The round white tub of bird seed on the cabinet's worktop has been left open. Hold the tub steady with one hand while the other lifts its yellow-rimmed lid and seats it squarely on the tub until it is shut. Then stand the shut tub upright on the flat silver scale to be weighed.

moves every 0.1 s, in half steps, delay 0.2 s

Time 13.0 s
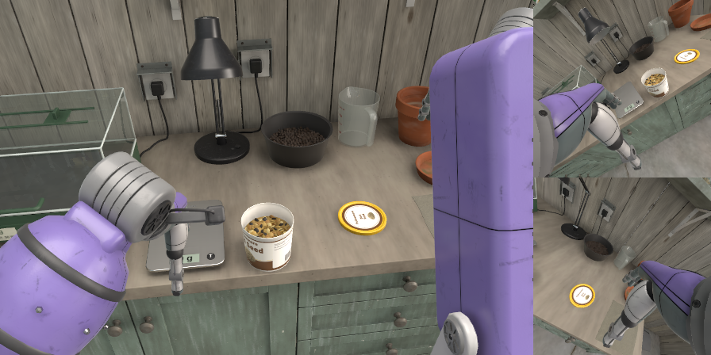C536 R581598418500600500489500599096t515488623i521606624m504606625r487607622e640591364 L471612357500600500511500401096t515512623i521394624m504394625r487393622e432602282

hold
Lt500501499i500498499
Lt500508497i500491496m500495498r500498499
Lt499515492i500485492m500486492r500491495
Lt501520487i500479486m500484489r500485490
Lt501517487i500482485m500485488r500483488
Lt499510490i500489489
Lt499506494m500492493r500492494
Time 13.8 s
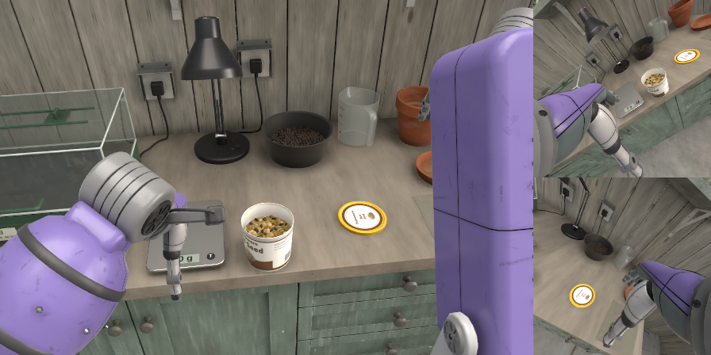C536 R581598418500600500489500599096t515488623i521606624m504606625r487607622e640591364 L471612357500600500511500401096t516528614i521378616m504380616r487382615e432602282

Li500498498m500495496r500494495
hold
Rt500499499i500502499
Rt500492497i500509496m500505498r500503499
Rt499485492i500515491m500514492r500509495
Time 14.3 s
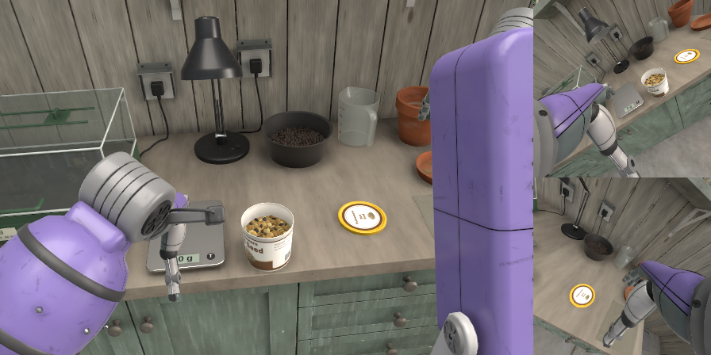C536 R581598418500600500489500599096t515488623i521606624m504606625r487607622e640591364 L471612357500600500511500401096t515536607i521371607m504370608r487370605e432602282

Rt501480487i500522485m500516489r500515490
Rt502483486m500515488r500517488
Rt500490490i500510491r500511491
Ri500504495m500508493r500508494
Rt499499498m500505496r500506495
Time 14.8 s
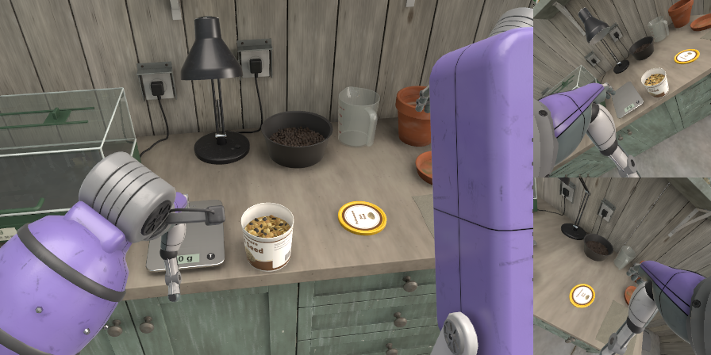C536 R581598418500600500489500599096t516467610i521627610m504624613r487624611e640591364 L471612357500600500511500401096t515536607i521370607m504370608r487369605e432602282

Rt499500500i500499500m500501499r500502498 Lt500499500r500501501
R498506503t500504505i500496504m500496504r500495504 L501504506502498497500t500495504i500505504m500505504r500506505
R493518507500498500500r500495504 L504512512504496490500
R487532513500494500500t500504504i500497503m500496504r500495504 L508522521507492481500i500504504m500504504
R482544517500492500500t500504503i500496504m500495504r500497503 L510532530511488474500t500498502i500500501m500500501
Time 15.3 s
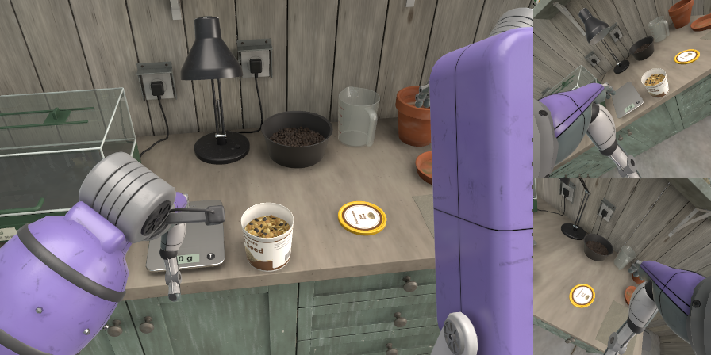C536 R581599418500600500489500599096t515466609i521627609m504627611r487626608e640591364 L471613358502600501512501401096t515534608i521373609m504372610r487372607e432604283

R480552521500492500500i500496503 L510538537514486471500t500498501i500502501m500501500
R479552522500494500500t500503502i500496503 L510536537514486471500t500501500i500501501m500501501
R479550522502494501500t500501500i500499501 L511536535514488471500t500499500i500502501
R480552521501492503500t500502501i500497502m500498501 L512538534515488469500t500495503i500504502m500502501
R480552521499492502500t500501500i500499500m501500500 L512538534515486469500t500499500i500501500m500501500
